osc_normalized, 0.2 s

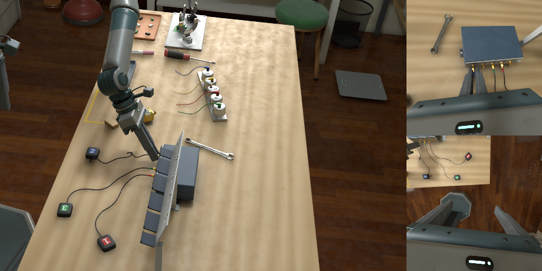R 445 -273 390, 0 0 -100, 0 -100 0, 128. L 680 144 33, 53 -7 -85, 19 -96 19, 7. Camera 1086 -1056 1136, -17 76 -63, 96 27 8

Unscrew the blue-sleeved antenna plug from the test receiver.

[0.000, 0.002, 0.001, 0.000, 0.000, 0.000, -1.00, 0.000, 0.004, 0.007, -0.267, -0.057, -0.001, 1.00]
